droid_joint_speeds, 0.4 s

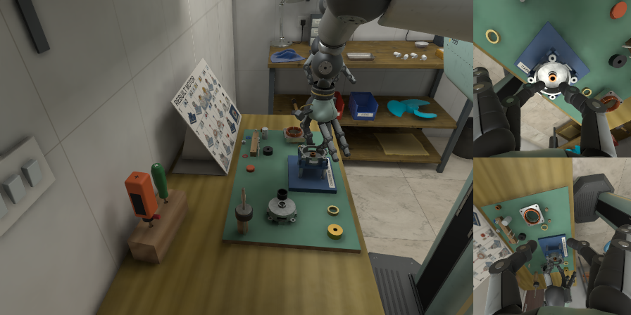R joints 127 57 -125 130 -66 15 -17, 419 -234 1080, 1 18 -98, -100 5 0, 48, tips 0 -34 145, 23 100 132, 0 32 146, -23 100 132. L joints 104 8 -114 108 -66 5 -36, 432 3 979, 2 3 -100, 71 -71 -1, 21, tips 0 20 145, 23 -98 133, 0 -19 147, -23 -98 133. Torso joints 822. Base. Camera 489 771 1459, 19 -79 -58, -98 -20 -4

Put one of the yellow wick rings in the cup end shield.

[0.00, 0.00, 0.00, 0.00, 0.00, 0.00, 0.00, 0.62, 0.000, 0.000, 0.000, 0.000, 0.000, 0.000, 0.000, 0.000, 0.000, 0.000, 0.000, 0.000, 0.01, 0.00, 0.01, 0.00, -0.01, 0.01, 0.00, 0.84, 0.000, 0.000, 0.000, 0.000, -0.005, -0.005, 0.000, 0.000, 0.000, 0.000, -0.006, -0.006, 0.000, 0.000, 0.000, 0.000]
